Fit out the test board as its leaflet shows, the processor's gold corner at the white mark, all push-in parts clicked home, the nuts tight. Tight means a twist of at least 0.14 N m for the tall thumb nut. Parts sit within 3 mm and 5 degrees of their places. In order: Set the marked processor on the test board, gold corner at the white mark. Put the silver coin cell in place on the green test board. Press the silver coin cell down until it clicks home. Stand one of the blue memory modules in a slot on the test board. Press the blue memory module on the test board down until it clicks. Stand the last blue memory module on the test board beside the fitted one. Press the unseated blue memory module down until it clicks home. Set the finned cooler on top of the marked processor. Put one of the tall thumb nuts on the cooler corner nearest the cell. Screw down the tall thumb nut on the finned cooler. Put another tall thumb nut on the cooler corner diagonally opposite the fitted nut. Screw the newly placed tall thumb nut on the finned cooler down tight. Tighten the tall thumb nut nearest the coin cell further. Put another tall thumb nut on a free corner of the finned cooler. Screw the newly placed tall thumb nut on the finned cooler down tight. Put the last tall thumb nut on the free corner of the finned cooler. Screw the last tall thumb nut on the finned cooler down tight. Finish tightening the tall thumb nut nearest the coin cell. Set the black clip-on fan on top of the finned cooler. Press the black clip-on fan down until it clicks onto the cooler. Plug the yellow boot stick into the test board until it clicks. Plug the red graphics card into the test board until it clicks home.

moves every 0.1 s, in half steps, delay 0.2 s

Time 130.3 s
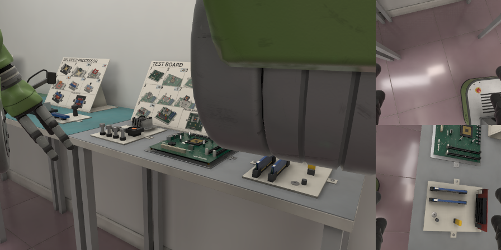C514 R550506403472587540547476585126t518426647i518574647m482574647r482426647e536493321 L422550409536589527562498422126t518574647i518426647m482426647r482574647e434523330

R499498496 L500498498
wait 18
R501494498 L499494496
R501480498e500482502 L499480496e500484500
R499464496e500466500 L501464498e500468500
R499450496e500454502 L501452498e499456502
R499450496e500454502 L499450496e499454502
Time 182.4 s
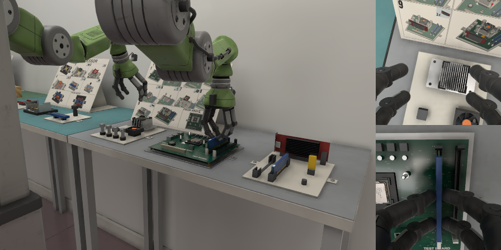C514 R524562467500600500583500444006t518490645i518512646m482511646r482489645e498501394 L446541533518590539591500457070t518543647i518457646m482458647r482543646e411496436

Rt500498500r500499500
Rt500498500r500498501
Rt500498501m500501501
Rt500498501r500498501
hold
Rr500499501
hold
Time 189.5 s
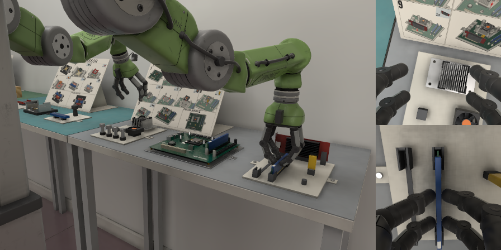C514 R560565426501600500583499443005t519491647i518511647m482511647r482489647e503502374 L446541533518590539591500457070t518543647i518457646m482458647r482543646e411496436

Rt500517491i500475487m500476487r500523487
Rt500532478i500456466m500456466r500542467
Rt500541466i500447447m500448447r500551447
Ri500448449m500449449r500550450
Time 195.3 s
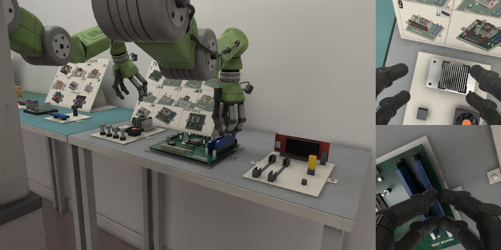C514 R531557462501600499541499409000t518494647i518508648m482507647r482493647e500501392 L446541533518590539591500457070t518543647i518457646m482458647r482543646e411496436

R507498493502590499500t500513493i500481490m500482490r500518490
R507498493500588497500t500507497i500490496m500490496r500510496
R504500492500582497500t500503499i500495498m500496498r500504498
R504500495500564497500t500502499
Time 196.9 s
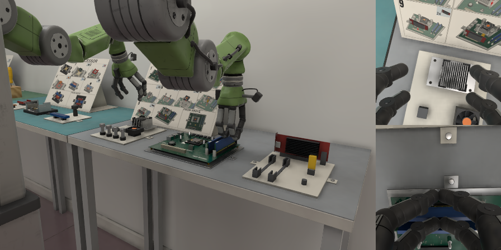C514 R533560461502600500443502418000t518494646i518507646m482508645r482495645e500505392 L446541533518590539591500457070t518543647i518457646m482458647r482543646e411496437

hold
R501510494m500495500r500502500 L513512501500506500500
R503488493 L526528499500514500500
R508452494 L535548497500522500500
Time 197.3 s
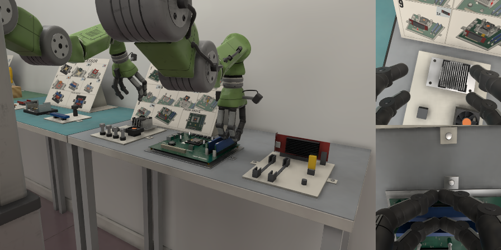C514 R533561460502600499443501418000t518494646i518507646m482506645r482494645e500506391 L447542533519590539590500456070t518543647i518457646m482458647r482543646e411497437

R517420490500494497500m500497499r500503499 L539558492500526500500
R539432475506468491500t500497500i500502500m500502500r500498500 L525552490500518500500
R565460461511436485500t500487501i500512501m500512501r500488501 L510538490
R591478448512418479500t500482501i500518501m500518501r500482501 L503522493
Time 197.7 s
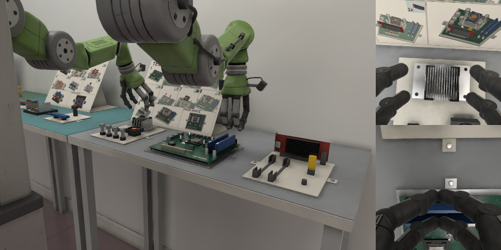C514 R538549459505600501451503413000t518493646i518507646m482507646r482493646e501502390 L454553533524591535582500443070t518543647i518457646m482458647r482543646e413500438

R607482444509410474500t500485500
R614484443505410469500
R615484445506410467500
R605486448502416464500t500501500i500501499m500501500r500499500
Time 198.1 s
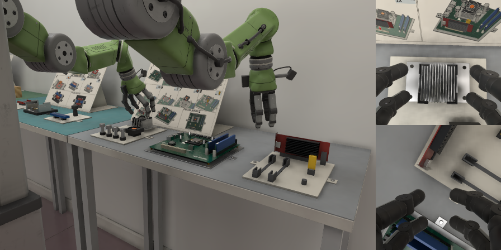C514 R560545448518597515514513402032t518476646i518524647m482523647r482476647e503503380 L455556532524591535582500443070t518543647i518457646m482458647r482543646e413501438

R591486452499426464500t500501500
R569488463499446471500i500499500m500499500r500501500
R548492474498464480500i500499500
R522496487499482488500
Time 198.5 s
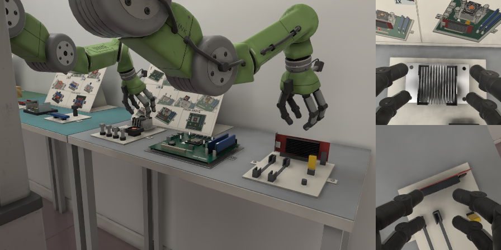C514 R580542438528592529564504424032t518476646i518524647m482524647r482475647e505504374 L455556532524591535582500443070t518543647i518457646m482458647r482543646e413501438

R505498497499494496500t500501501m500499500r500501500
Ri500499500
Rt500501500
hold
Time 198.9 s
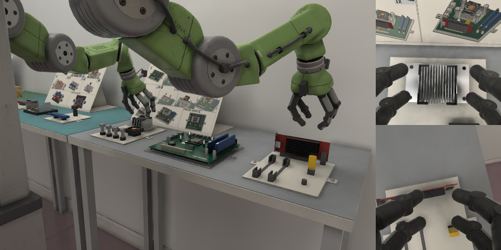C514 R584541437530590530571500429031t518477647i518524647m482523647r482477647e505504373 L455556532524591535582500443070t518543647i518457646m482458647r482543646e413501438

hold
L499510498
L499524498
L499532498
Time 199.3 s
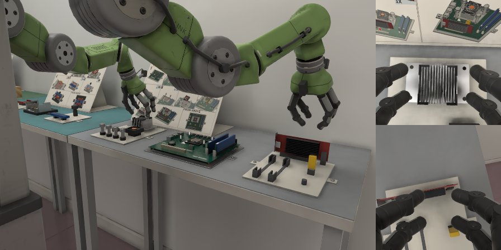C514 R583541437530590530571500429030t518477647i518523647m482523647r482477647e505504373 L455557532524591535582500443070t518543647i518457646m482458647r482543646e413501438

L499536498
L499532498
L499526498
L499514498
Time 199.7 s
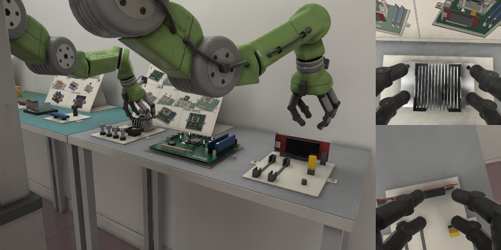C514 R584541437530590530571500429030t518477647i518523647m482523647r482477647e505504373 L455564532524591535582500443070t518543647i518457646m482458647r482543646e413503438

L499504498
hold
Lt500497500i500503500m500503500r500497500
Lt500495500i500505500m500505500r500495500
Lt500495500i500505500
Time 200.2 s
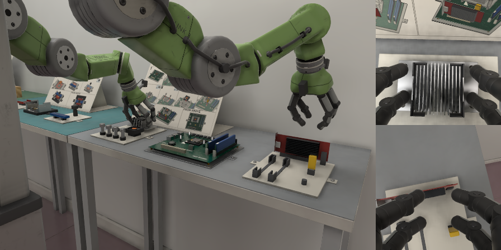C514 R584541437530590530571500429030t518477647i518523647m482523647r482477647e505504373 L455566532524591535582500443069t518543647i518458646m482458647r482543646e413503438

Lt500495500i500505500m500501500r500499500
Lt500495500i500505500m500499500r500501500
Lt500495500i500505500m500498500
Lt500495500i500505500
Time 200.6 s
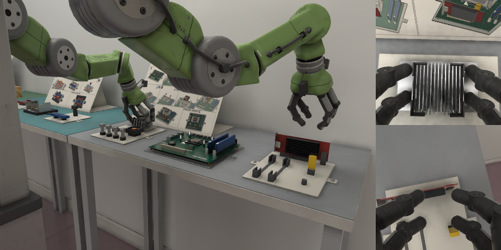C514 R584541437530590530571500429030t518477647i518523647m482523647r482477647e505504373 L455566532524591535582500443057t518536647i518463646m482460647r482540646e413503438

Lt500499500i500502500m500502500r500498501
Lt500488497i500517496m500519497r500482497
Lt500477493i500532490m500534491r500466491
Lt500470489i500543483m500540486r500460486
Lr500465488
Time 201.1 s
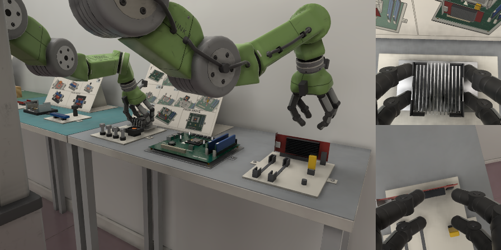C514 R584541437530590530571500429030t518477647i518523647m482523647r482477647e505504373 L455566532524591535582500443051t518533646i518466646m482466646r482533646e413503438

Lm500537487
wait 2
L499482498
L499462496
L514442485
L532436465
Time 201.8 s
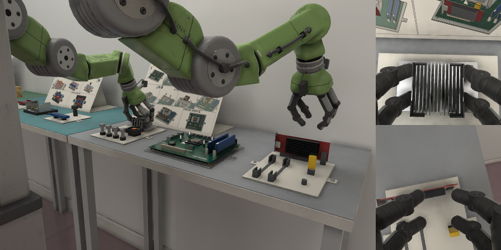C514 R584541437530591530571500429030t518477647i518523647m482523647r482477647e505504373 L455564532524591535582500443050t518532646i518466646m482466646r482533645e413503438

L557456442
L579482422
L590496412
L591496411
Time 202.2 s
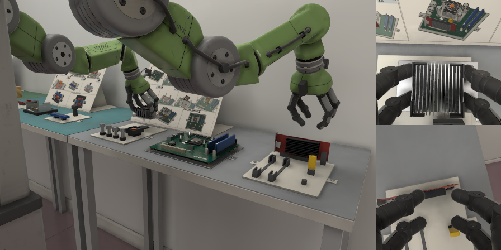C514 R583541437530590530571500429030t518477647i518523647m482523647r482477647e505504373 L464555523524591535582500443050t518532646i518466646m482466646r482533645e414502431

L590498412
L588500413
L587500411
L587498411500502497500
